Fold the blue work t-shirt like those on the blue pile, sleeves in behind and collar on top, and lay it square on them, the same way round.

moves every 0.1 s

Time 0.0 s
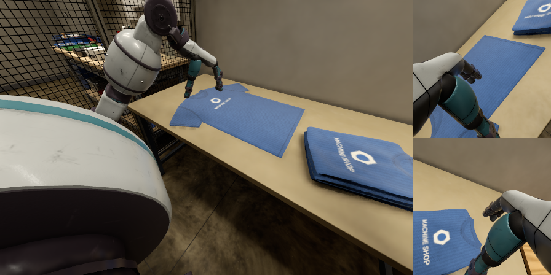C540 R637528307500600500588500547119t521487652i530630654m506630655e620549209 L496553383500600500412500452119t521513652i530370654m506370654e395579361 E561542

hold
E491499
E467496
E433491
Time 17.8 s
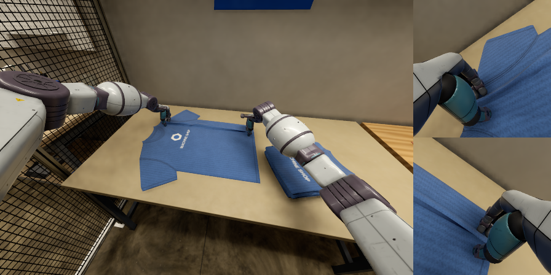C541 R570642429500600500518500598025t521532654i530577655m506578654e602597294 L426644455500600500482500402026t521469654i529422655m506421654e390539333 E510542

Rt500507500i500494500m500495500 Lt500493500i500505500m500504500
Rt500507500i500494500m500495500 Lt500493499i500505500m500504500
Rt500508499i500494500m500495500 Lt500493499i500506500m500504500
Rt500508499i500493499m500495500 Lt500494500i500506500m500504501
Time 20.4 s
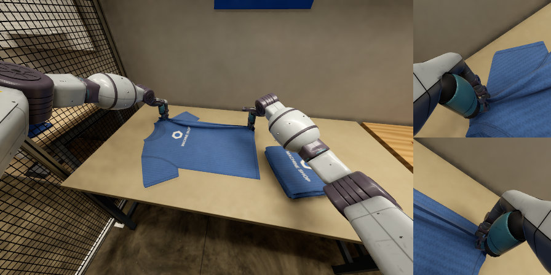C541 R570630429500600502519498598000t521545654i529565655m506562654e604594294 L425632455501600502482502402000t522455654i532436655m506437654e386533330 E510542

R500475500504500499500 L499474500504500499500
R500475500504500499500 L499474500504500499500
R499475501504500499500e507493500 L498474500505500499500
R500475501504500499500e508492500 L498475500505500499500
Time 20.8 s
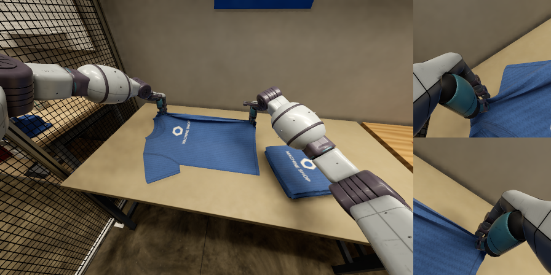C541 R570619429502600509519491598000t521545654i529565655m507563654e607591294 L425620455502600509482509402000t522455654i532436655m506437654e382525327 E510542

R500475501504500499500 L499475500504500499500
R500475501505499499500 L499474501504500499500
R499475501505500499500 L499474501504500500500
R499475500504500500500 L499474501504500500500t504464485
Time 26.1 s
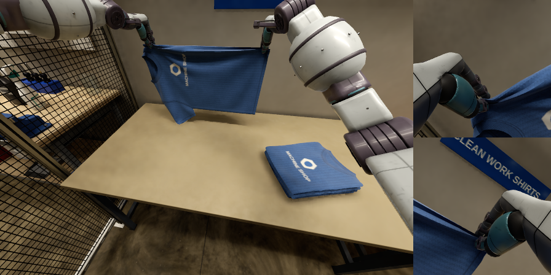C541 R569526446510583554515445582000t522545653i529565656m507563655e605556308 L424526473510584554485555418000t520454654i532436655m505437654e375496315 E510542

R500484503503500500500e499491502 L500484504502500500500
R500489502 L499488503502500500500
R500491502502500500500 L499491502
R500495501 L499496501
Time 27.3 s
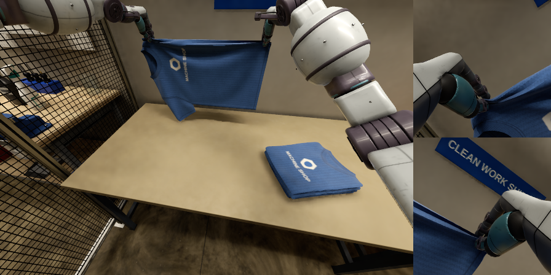C541 R569520448510582557515442580000t522545653i529565656m507563655e604553309 L424521475510582556485557419000t520454654i532436655m505437654e377495315 E510542

hold
hold
R500499501 L500498501501500499500
R500497503501500499500 L500497503
R500495506502500499500 L499495506502500500500
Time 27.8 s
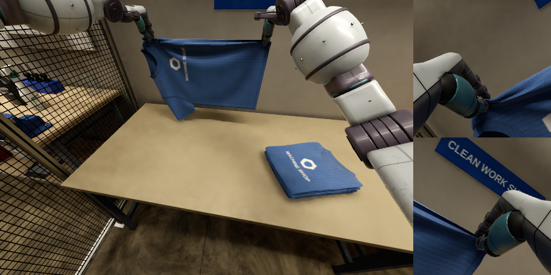C541 R569519449511581557514442580000t522545653i529565656m507563655e604553310 L424520476511581557485558420000t520454654i532436655m505437654e377496316 E510542

R501493509502500500500 L500493509502500500500
R501491512503500500500 L500491512503500499500
R501488514504500499500 L501489514504500499500
R501488515505500499500 L500488516505500499500
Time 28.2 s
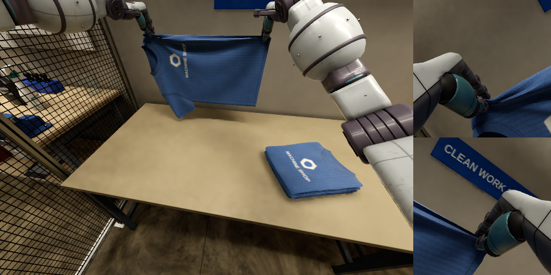C541 R569515454511579561514438577000t522545653i529565656m507563655e601550311 L424516481512579561486562423000t520454654i532436655m505437654e380496318 E510542

R501488516505500499500 L500488516505499499500
R501492516505500499500 L500492516505499499500
R501495516505500499500 L501493516506500499500
R502497515504500499500 L502497516
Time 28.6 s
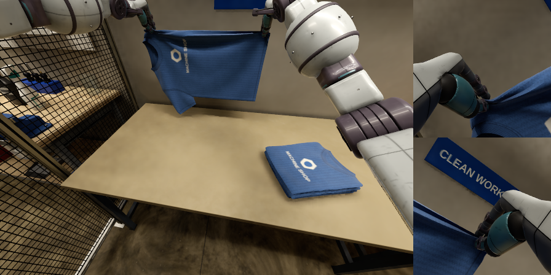C541 R570512461512575565513434574000t522545653i529565656m507563655e597548314 L425512488513574566487567427000t520454654i532436655m505437654e386499323 E510542

R503498515503500500500 L502499515503500500500
R503499514503501500500 L502499515503499500500
R502499512503500499500 L502499514503500500500
R502499510503500499500 L502499511503500500500
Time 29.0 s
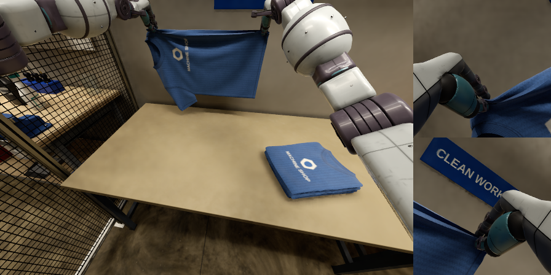C541 R571511467513572568513431571000t522545653i529565656m507563655e593546315 L426512494513572568487569429000t520454654i532436655m505437654e392503327 E510542

R503500508 L500500509
R501500504502500500500 L501500504502500500500
R500501499 L500501500
R499504493 L498502494
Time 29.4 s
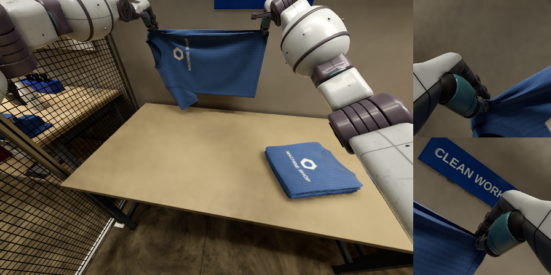C541 R571512468513571569513430570000t522545653i529565656m507563655e592546316 L426512495513571570487571431000t520454654i532436655m505437654e394505329 E510542

R498505489e512509495 L497504489e484492490
R498508485 L496507485e480494487
R498510483 L497510483e477498486
R497511482 L497511482e475502486
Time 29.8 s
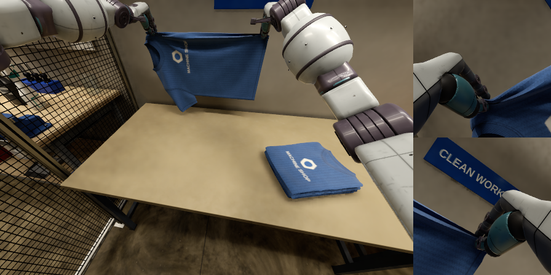C541 R570515462513571570513429569000t522545653i529565656m507563655e597551313 L425516489513570570487571431000t520454654i532436655m505437654e386502324 E510542

R497512482 L496514481
R496514482 L496514481
R498513482499500500500 L496513481499500500500
R497515480 L497515480498500500500e478508486
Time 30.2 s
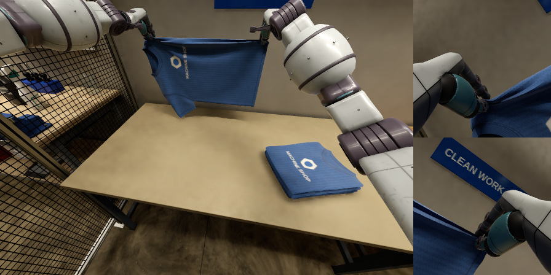C541 R569520454513571569513430570000t522545653i529565656m507563655e602558309 L423521481513571569487571430000t520454654i532436655m505437654e376506319 E510542

R497516479498500500500 L497517479e478508486
R498518478 L496518478498500500500
R497517478498500501500 L496519478
R496521479 L496520478498500500500
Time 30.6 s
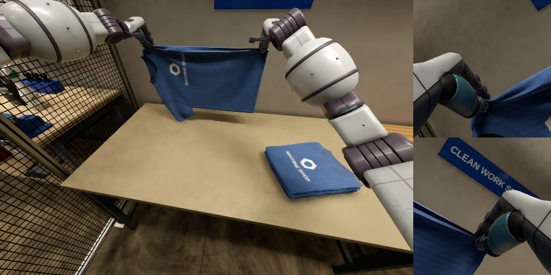C541 R567528445512572568513431571000t522545653i529565656m507563655e607566305 L422529472513572568487569429000t520454654i532436655m505437654e366511313 E510542

R496520479498500500500 L496521479
R497521479498500500500e512513488 L496521479498500500500
R497521479498500500500 L495522479498500500500
R497521479498500500500 L496521479498500500500
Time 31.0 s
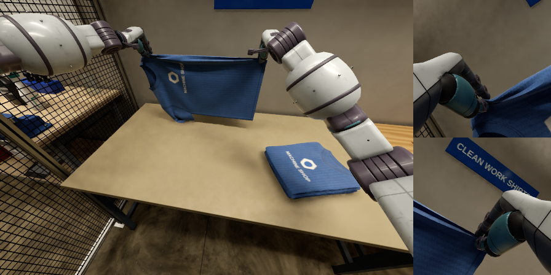C541 R565537436512574567513432572000t522545653i529565656m507563655e612573299 L420538463512573567487568428000t520454654i532436655m505437654e358517307 E510542

R497522479498500501500 L496522479498500501500
R497522479498500501500 L495523479498500501500
R496522479498500500500 L495523479498501500500
R497521480498500500500 L496521480498501500500
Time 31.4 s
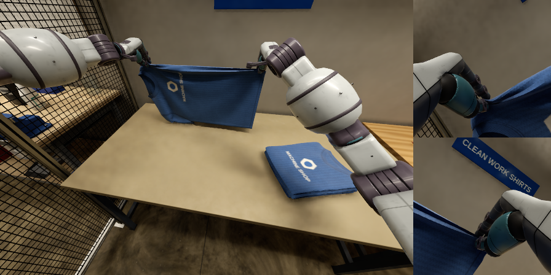C541 R564546427512575565513434574000t522545653i529565656m507563655e615580294 L418547454512575565487566426000t520454654i532436655m505437654e352522301 E510542

R498519483498500500500e509509489 L496518483
R498516486498500500500 L497516486498500500500
R499512489 L498513490
R499508493 L499508493
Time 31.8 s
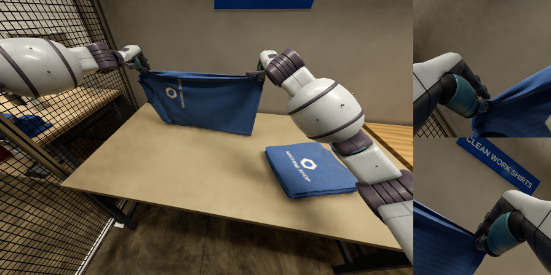C541 R563552422512576564514435575000t522545653i529565656m507563655e618584290 L418553449512576564486565425000t520454654i532436655m505437654e348525297 E510542

R500505496 L499506496
L499502498
hold
hold
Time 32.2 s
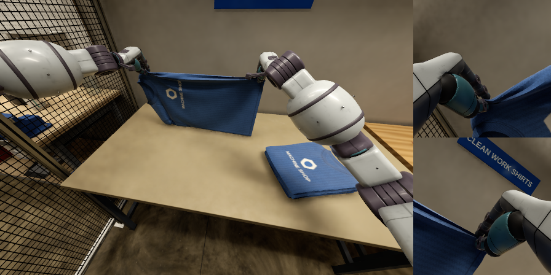C541 R563553421512576564514435575000t522545653i529565656m507563655e618585289 L417554448512576564486565425000t520454654i532436655m505437654e347525296 E510542

hold
hold
hold
hold
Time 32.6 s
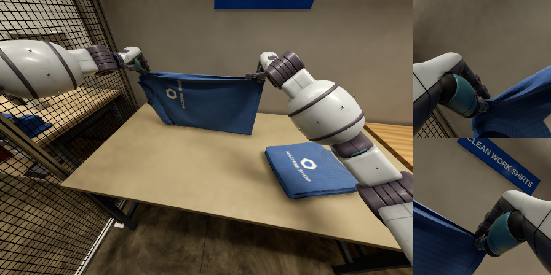C541 R563553421512576564514435575000t522545653i529565656m507563655e618585289 L417554448512576564486565425000t520454654i532436655m505437654e347525296 E510542

hold
hold
hold
hold
hold
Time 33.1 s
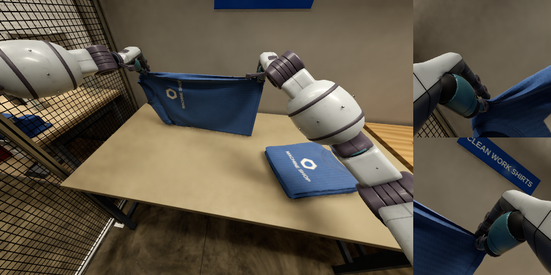C541 R563553421512576564514435575000t522545653i529565656m507563655e618585289 L417554448512576564486565425000t520454654i532436655m505437654e347525296 E510542

hold
hold
hold
hold
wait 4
